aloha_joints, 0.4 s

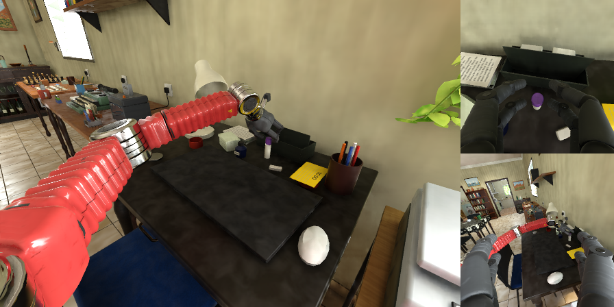R joints 95 39 -25 117 -71 65 -77, 446 -47 1184, 16 97 -17, 97 -19 -15, 126, tips 18 -74 147, 18 74 147, -18 74 147, -18 -74 147. L joints 100 54 -73 78 -117 60 -62, 797 421 868, 73 3 -69, 3 -100 0, 36, tips 18 26 147, 18 -26 147, -18 -26 147, -18 26 147. Torso joints 209. Camera 174 61 1156, 66 59 -47, 67 -75 0
[1.752, 0.943, -1.268, 1.363, -2.034, 1.055, -1.079, 0.29, 0.018, 0.026, 0.147, 0.018, -0.026, 0.147, -0.018, -0.026, 0.147, -0.018, 0.026, 0.147, 1.666, 0.677, -0.443, 2.043, -1.234, 1.127, -1.336, 1.00, 0.018, -0.074, 0.147, 0.018, 0.074, 0.147, -0.018, 0.074, 0.147, -0.018, -0.074, 0.147, 0.209]

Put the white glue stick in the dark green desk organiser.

[1.745, 0.930, -1.269, 1.341, -2.038, 1.041, -1.084, 0.29, 0.018, 0.026, 0.147, 0.018, -0.026, 0.147, -0.018, -0.026, 0.147, -0.018, 0.026, 0.147, 1.665, 0.677, -0.443, 2.042, -1.233, 1.127, -1.337, 1.00, 0.018, -0.074, 0.147, 0.018, 0.074, 0.147, -0.018, 0.074, 0.147, -0.018, -0.074, 0.147, 0.209]
